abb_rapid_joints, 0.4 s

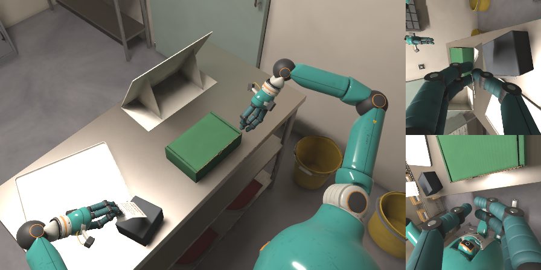R joints 148 95 -100 99 139 -76 132, 495 -228 205, 8 57 -82, -12 -81 -57, 3, tips 0 -11 145, 12 10 146, -12 9 146. L joints 88 82 -32 70 142 -99 -70, 531 294 198, -8 -85 -53, 6 52 -85, 0, tips 0 6 145, 12 -8 146, -12 -5 146. Torso joints 361. Base. Camera 21 406 1158, 45 -41 -79, -67 -74 0
T_ROB_R: MoveAbsJ [148.4,94.6,-100.4,99.4,138.9,-76.0,132.0], vmax, fine, tool0;
T_ROB_R: g_MoveTo 3.3;
T_ROB_R: Set_thumb [0.0,-10.9,145.5];
T_ROB_R: Set_index [11.5,9.5,146.4];
T_ROB_R: Set_middle [-11.5,9.3,146.2];
T_ROB_L: MoveAbsJ [88.3,82.2,-32.1,70.1,142.2,-99.4,-69.8], vmax, fine, tool0;
T_ROB_L: g_MoveTo 0.0;
T_ROB_L: Set_thumb [0.0,6.2,145.0];
T_ROB_L: Set_index [11.5,-8.0,146.4];
T_ROB_L: Set_middle [-11.5,-5.0,146.2];
Set_torso [360.6];
Set_base [0.0,0.0,0.0];

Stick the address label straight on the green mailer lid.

T_ROB_R: MoveAbsJ [148.4,94.6,-100.4,99.5,138.9,-75.9,132.1], vmax, fine, tool0;
T_ROB_R: g_MoveTo 2.9;
T_ROB_R: Set_thumb [0.0,-11.5,145.5];
T_ROB_R: Set_index [11.5,9.7,146.3];
T_ROB_R: Set_middle [-11.5,9.9,146.2];
T_ROB_L: MoveAbsJ [88.3,82.2,-32.1,70.0,142.2,-99.5,-69.9], vmax, fine, tool0;
T_ROB_L: Set_thumb [0.0,-1.1,141.8];
T_ROB_L: Set_index [11.5,-1.1,144.2];
T_ROB_L: Set_middle [-11.5,3.6,141.8];
Set_base [8.4,-18.9,2.1];
